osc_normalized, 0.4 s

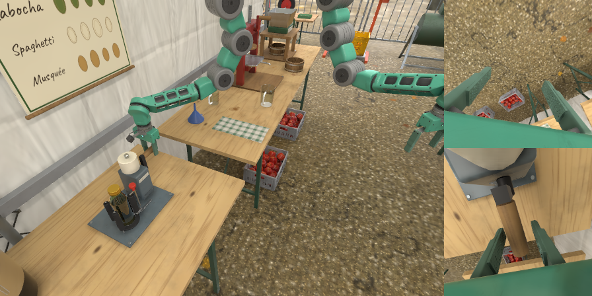R 81 -623 153, 0 0 -100, -64 -77 0, 50. L 502 409 313, 0 0 -100, 0 -100 0, 104. Base. Camera 1023 -485 903, -75 17 -64, 23 97 -2

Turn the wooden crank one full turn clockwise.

[-0.080, 0.070, 0.392, 0.000, 0.000, 0.000, -0.28, 0.000, 0.000, 0.000, 0.000, 0.000, 0.000, -1.00, 0.000, 0.000, 0.000]
